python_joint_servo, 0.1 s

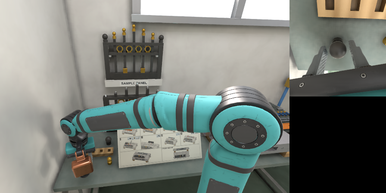R joints -38 -4 117 0 66 -136, 475 327 32, 0 -1 -100, -9 -100 1, 46. Base. Camera -70 323 615, 78 -44 -44, -47 -88 3
arm.servo_j([-0.670, -0.066, 2.050, -0.007, 1.160, -2.380])
arm.gripper.move(0.046)
base.move(0.000, 0.000, 0.000)

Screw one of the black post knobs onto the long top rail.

arm.servo_j([-0.669, -0.068, 2.051, -0.004, 1.159, -2.383])
arm.gripper.move(0.007)
